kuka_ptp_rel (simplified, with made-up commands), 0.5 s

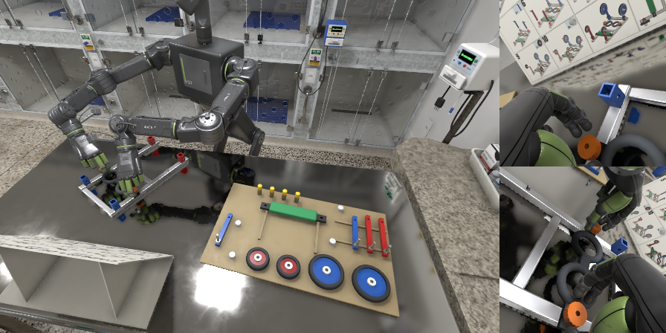R joints 72 30 -68 68 101 -68 -51, 573 -99 47, 1 6 -100, 17 98 6, 34, tips 15 22 124, 24 71 126, 6 72 125, -10 40 66, -22 39 60. L joints 79 13 -85 78 41 -103 107, 586 88 47, 4 3 -100, -69 -72 -5, 34, tips 15 -22 124, 23 -71 125, 6 -72 125, -10 -40 66, -22 -39 59. Torso joints 438. Base. Camera 870 755 725, -61 -39 -69, -54 84 1

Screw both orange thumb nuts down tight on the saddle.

R: PTP_REL {A1 0.03, A2 -0.59, A3 -0.14, A4 -1.05, A5 -0.36, A6 0.00, A7 -0.31}
R: GRIP(25.0)
R: SET_thumb({thumb_x -0.1, thumb_y 4.1, thumb_z 0.0})
R: SET_index({index_x 0.0, index_y -7.0, index_z -1.0})
R: SET_middle({middle_x 0.0, middle_y -4.5, middle_z -0.3})
L: PTP_REL {A1 -0.17, A2 0.34, A3 0.14, A4 -0.30, A5 0.32, A6 0.61, A7 -0.92}
L: GRIP(24.3)
L: SET_thumb({thumb_x -0.5, thumb_y -4.2, thumb_z -0.2})
L: SET_index({index_x 0.0, index_y 9.0, index_z 0.0})
L: SET_middle({middle_x 0.0, middle_y 4.1, middle_z 0.0})
